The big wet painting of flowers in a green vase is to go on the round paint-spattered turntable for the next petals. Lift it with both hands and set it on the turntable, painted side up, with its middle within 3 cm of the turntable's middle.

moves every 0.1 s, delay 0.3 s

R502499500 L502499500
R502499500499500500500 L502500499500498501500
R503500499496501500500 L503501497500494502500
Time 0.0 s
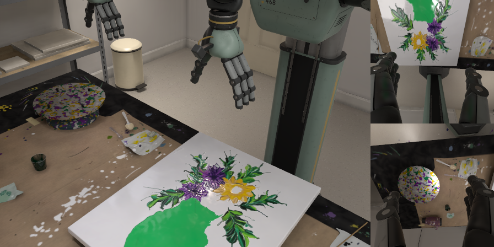C534 R431600538500600500573500431126t500425645i523574647m500574647r477574647e474511599 L519599438500600500427500568126t500576645i523426647m500426647r477426647e594506440

R505502497492502500500 L506504493500487503500
R507503495488503499500 L508506489500480505500
R509504494485504498500 L509508486501475507500
R510505492484505498500 L509509484502473508500
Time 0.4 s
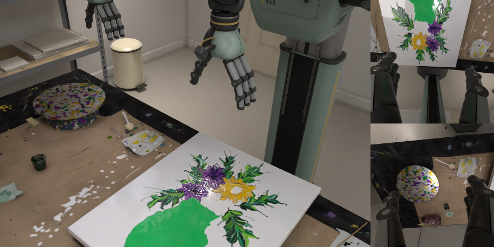C534 R432600538501600498572498431126t500425645i523574647m500574647r477574647e473512601 L519599437499600500424499565126t500576645i523426647m500426647r477426647e595506439

R510507491484505499500 L510510484503472508500
R510508490483505499500 L510509483503472508500
R511509490483506498500 L510509484504472508500
R512509489483507497500 L509509484505472508500
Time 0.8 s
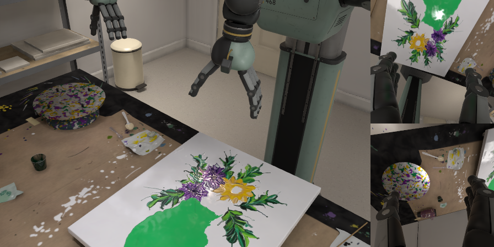C534 R435603534502597475567480428126t500425645i523574647m500574647r477574647e473522615 L523603431489599499405489530126t500576645i523426647m500426647r477426647e603512431

R513510487483508497500 L509510484506472508500
R513511485484508497500 L510509483507473508500e523515489
R513512484485509497500 L511510483507473508500
R514513483486510497500 L510509484508473508500
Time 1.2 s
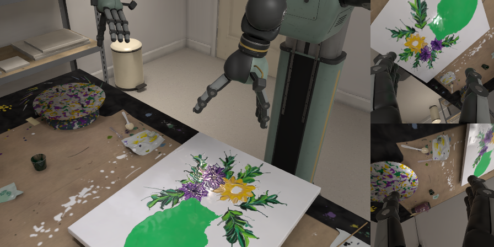C534 R439607529501587451559460430126t500425645i523574647m500574647r477574647e474542629 L526608423477597499403477487126t500576645i523426647m500426647r477426647e614519423

R516514480487511495500 L509510484509474508500
R516516477488512494500 L510509484509474508500
R517518475490513494500 L510509484510474508500
R518519474492514493500e503515498 L510510484511474508500
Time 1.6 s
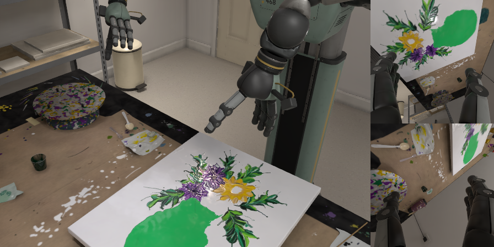C534 R445613521497574433546442433126t500425645i523574647m500574647r477574647e477569635 L529612416466594498420471447126t500576645i523426647m500426647r477426647e626526419

R518519472495515492500e494506490 L509510484512474508500
R517520471498515491500e489513480 L509509483513475508500
R516520471501514490500 L509509483513476508500
R515519471503513490500 L509510484513476508500
